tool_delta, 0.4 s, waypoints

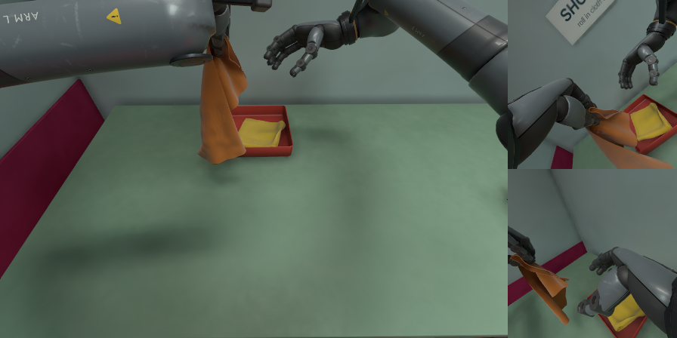R 67 246 538, -66 57 -49, -59 1 81, 69, tips 17 6 124, 28 90 125, 6 93 125, -17 92 121. L -63 174 455, -5 94 34, -7 34 -94, 0, tips 16 -40 125, 24 -53 126, 6 -53 126, -13 -48 121. Base. Head 0 49. Camera 536, 0 75 66, 100 0 0

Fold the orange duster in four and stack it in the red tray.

R541513550505518496493t500501500i500495500m500493500r500494500 L500500500t504475490i499516494m500509495r500500501 B500500500
